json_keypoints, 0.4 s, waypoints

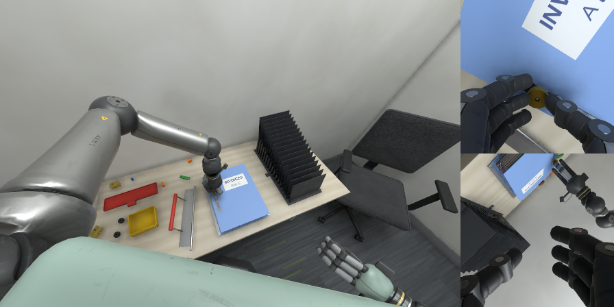R 272 -277 239, 68 69 -26, -41 65 64, 32, tips 0 -26 145, 23 23 147, 0 24 147, -23 24 146. L 470 157 82, 3 6 -100, -56 -83 -7, 15, tips 0 17 144, 23 -14 146, 0 -16 146, -23 -13 146. Base. Head 10 50. Camera 129 11 795, 63 11 -77, 17 -98 0
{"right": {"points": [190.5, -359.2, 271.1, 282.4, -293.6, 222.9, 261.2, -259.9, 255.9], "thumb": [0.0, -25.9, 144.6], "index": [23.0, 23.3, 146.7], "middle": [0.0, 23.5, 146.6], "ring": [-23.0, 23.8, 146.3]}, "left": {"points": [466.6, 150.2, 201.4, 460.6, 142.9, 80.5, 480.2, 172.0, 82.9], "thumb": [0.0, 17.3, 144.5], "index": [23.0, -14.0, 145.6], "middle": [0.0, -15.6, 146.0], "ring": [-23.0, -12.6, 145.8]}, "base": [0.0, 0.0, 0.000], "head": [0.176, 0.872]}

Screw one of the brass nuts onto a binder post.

{"right": {"points": [190.8, -358.8, 271.4, 282.8, -293.3, 223.0, 261.4, -259.5, 256.2], "thumb": [0.0, -25.6, 144.5], "index": [23.0, 23.1, 146.4], "middle": [0.0, 23.0, 147.0], "ring": [-23.0, 23.9, 146.2]}, "left": {"points": [465.7, 152.8, 198.9, 457.4, 141.8, 77.6, 482.0, 178.6, 80.7], "thumb": [0.0, 23.2, 144.4], "index": [23.0, -23.0, 146.6], "middle": [0.0, -22.6, 146.0], "ring": [-23.0, -22.6, 146.8]}}
